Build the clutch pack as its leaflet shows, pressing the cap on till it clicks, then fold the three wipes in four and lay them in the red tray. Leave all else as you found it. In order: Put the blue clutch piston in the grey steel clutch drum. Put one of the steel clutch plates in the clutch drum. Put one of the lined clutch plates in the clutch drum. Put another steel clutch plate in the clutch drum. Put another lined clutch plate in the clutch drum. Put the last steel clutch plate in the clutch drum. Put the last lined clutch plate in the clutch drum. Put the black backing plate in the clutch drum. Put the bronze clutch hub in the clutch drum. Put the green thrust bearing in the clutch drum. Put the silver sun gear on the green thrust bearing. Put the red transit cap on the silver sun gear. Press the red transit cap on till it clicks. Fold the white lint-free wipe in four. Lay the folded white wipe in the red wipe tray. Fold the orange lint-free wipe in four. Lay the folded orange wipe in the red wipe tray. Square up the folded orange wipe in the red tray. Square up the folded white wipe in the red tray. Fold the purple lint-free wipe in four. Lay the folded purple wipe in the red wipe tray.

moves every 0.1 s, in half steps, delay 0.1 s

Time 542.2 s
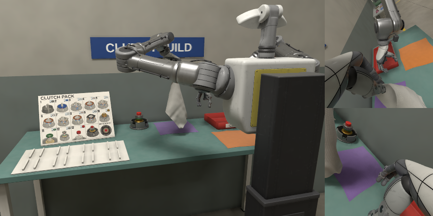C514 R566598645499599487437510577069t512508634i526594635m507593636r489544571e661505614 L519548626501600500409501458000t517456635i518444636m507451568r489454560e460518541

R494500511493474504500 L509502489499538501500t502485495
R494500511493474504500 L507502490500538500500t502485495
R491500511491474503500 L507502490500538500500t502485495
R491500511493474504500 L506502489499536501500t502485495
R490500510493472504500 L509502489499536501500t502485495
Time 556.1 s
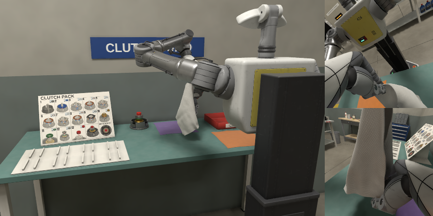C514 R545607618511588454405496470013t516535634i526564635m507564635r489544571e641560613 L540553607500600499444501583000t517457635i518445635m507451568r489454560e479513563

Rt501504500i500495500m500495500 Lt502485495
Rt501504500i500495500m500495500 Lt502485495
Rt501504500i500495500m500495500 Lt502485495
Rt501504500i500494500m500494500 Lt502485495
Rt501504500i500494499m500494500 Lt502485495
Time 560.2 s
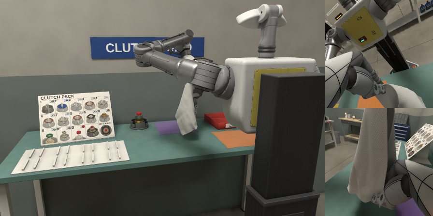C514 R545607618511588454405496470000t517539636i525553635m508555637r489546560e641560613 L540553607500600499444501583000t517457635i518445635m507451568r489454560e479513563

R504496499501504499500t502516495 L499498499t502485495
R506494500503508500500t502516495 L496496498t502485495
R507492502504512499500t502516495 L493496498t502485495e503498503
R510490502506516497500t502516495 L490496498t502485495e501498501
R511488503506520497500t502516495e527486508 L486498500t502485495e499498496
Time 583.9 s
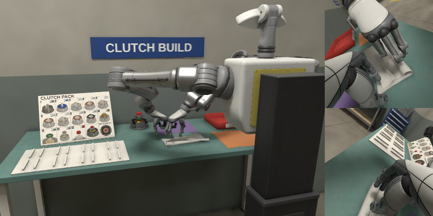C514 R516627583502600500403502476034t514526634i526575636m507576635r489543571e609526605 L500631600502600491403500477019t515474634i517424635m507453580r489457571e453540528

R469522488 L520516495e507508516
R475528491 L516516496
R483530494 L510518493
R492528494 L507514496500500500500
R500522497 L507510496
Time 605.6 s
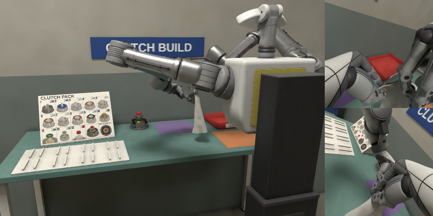C514 R544565593500600500414500551000t517541636i528556636m507557636r489547560e647483604 L539579608578561486482500402000t516464634i518443636m507453580r489457571e454511523

Rt502516495 Lt501496500
Rt502516495 Lt501496500
Rt502516495 Lt501495500
Rt502516495 Lt501495500
Rt502516495 Lt501494500
Rt502516495 Lt501493499
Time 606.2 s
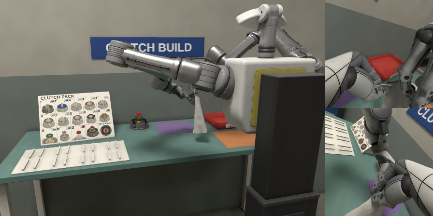C514 R544565593500600500414500551000t517541636i528556636m507557636r489547560e647483604 L539579608578561486482500402000t517461635i518445635m507453580r489457571e454511523

Rt502516495 Lt502492499i500499500
Rt502516495 Lt501494498i501504499
Rt502516495 Lt501490496i501509497m500500498r500500498
Rt502516495 Lt501487495i502514495m500500496r500500497
Rt502516495 Lt502487496r500500497
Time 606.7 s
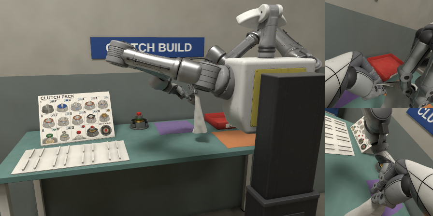C514 R544565593500600500414500551000t517541636i528556636m507557636r489547560e647483604 L539579608578561486482500402000t517459635i518443636m507453580r489457571e454511523

Rt502516495 Lt501486496i502512496m500500497r500500497
Rt502516495 Lt501486496m500500497r500500497
Rt502516495 Lt501487496m500500497r500500497
Rt502516495 Lt501486496m500500497r500500497
Rt502516495 Lt502486495m500500497r500499497
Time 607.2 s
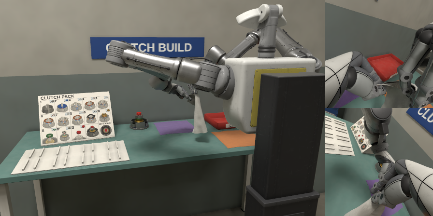C514 R544565593500600500414500551000t517541636i528556636m507557636r489547560e647483604 L539579608578561486482500402000t517459635i518444636m507453574r489456565e454511523

Rt502516495 Lt502486495m500500497r500499497
Rt502516495 Lt501486495m500500497r500499497
Rt502516495 Lt502486495m500499497r500499498
Rt502516495 Lt502485496i502512496
Rt502516495 Lt502485496r500498499
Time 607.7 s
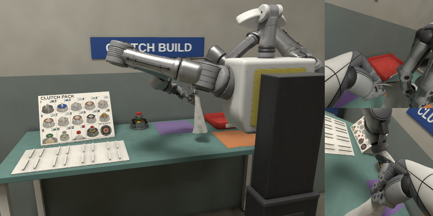C514 R544565593500600500414500551000t517541636i528556636m507557636r489547560e647483604 L539579608578561486482500402000t517459635i518444636m507452568r489455561e454511523

Rt502516495 Lt502485495
Rt502516495 Lt502485495i502513495
Rt502516495 Lt502485495
Rt502516495 Lt502485495
Rt502516495 Lt502485495
Rt502516495 Lt502485495
Rt502516495 Lt502485495
Rt502516495 Lt502485495
Rt502516495 L504498499t502485495
R503498500500498500500t502516495 L504496502500502500500t502485495
R504498504500496500500t502516495 L506496506501504501500t502485495
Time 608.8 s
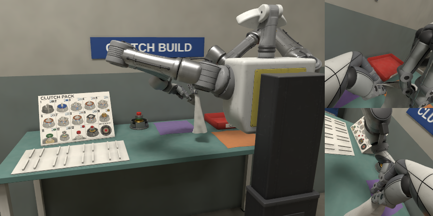C514 R544565593500600500414500550000t517541636i528556636m507557636r489547560e647483604 L539579609578561485481500402000t517458635i518444636m507452568r489453560e454512523

R507498510500494500500t502516495 L505494511501508501500t502485495
R508496514500494500500t502516495 L507492519500510503500t502485495
R508496517501492501500t502516495 L508492523500512503500t502485495e509514533
R509496521501490501500t502516495 L511490526501516504500t502485495
R511496523500488500500t502516495 L512488530503518506500t502485495
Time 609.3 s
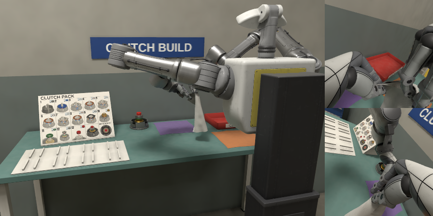C514 R545565597500600501411499545000t517541636i528556636m507557636r489547560e649483605 L540578613575563479473500404000t517458635i518444636m507452568r489453560e455514527

R512494527500486500500t502516495e516496499 L512486536504520507500t502485495
R512494530500486500500t502516495e516494499 L513486537503520509500t502485495
R512494530500486500500t502516495e516496499 L513486537504522510500t501486495
R513496531500486500500t502516495e516498499 L513484537505522511500t501486495
R512496530500486500500t502516495e511498497 L513484537505522511500t501486495
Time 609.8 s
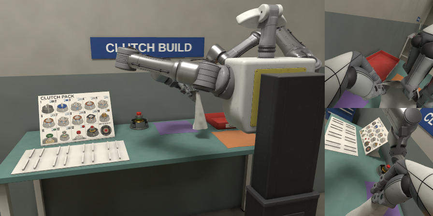C514 R547564605500600500406500533000t517541636i528556636m507557636r489547560e654482604 L542575622565569467455500411000t517458635i518444636m507452568r489453560e460517540

R512494530501486501500t502516495e509496497 L513484537508522512500t501485495
R512494530501486501500t502516495e507496499 L513484537508522512500t501485495
R512492530500486500500t502516495 L515484536508522512500t501485495
R512494530500486500500t502516495 L516484534510522513500t501485495
R512494530500486500500t502516495 L513484534510520513500t501485495
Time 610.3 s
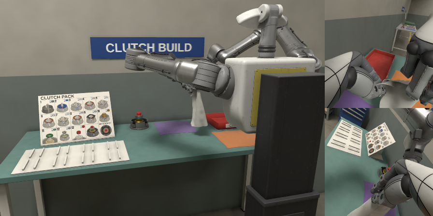C514 R550563614500600500402500520000t517541636i528556636m507557636r489547560e657480604 L545572633550577460437500422000t517458635i518444636m507452568r489453560e468519553

R511496529500486500500t502516495 L513482534511520512500t501485495
R511496529500484500500t502516495 L516484534512522513500t501485495
R512496530500484500500t502516495 L515484533514522514500t501485495
R513494531500486500500t502516495 L516484531514522512500t501485495
R513494529501486499500t502516495 L516482531514522512500t501485495
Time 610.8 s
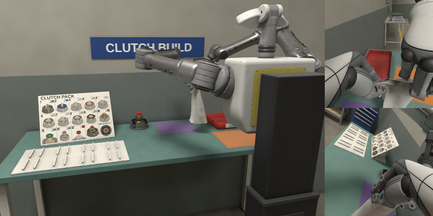C514 R552562623500600500400500505000t517541636i528556636m507557636r489547560e661486607 L547568643531587461422500438000t517458635i518444636m507452568r489453560e481518566

R511494529501486499500t502516495 L515482530517522512500t501485495
R511494529500486500500t502516495 L513484529517522512500t501485495
R511496529500486500500t502516495 L513484529517522512500t501485495e556492538
R512496530500484500500t502516495 L515484530518522510500t501486495e556492535
R512496530500484500500t502516495 L515484530520522509500t501486495
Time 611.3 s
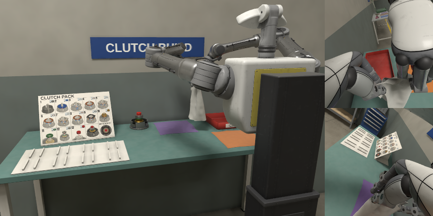C514 R555561631500600500400500493000t517541636i528556636m507557636r489547560e663494610 L549564651516594469412500453000t517458635i518444636m507452568r489453560e491517573

R509494530500486500500t502516495 L512486527520522509500t501486495
R508496526500488500500t502516495 L511484523520520509500t501485495
R507496521500490500500t502516495 L509486519518516507500t501485495
R507496519500490500500t502516495 L510490516514514506500t501485495
R505496514501492499500t502516495e486514505 L507492513513512505500t501485495
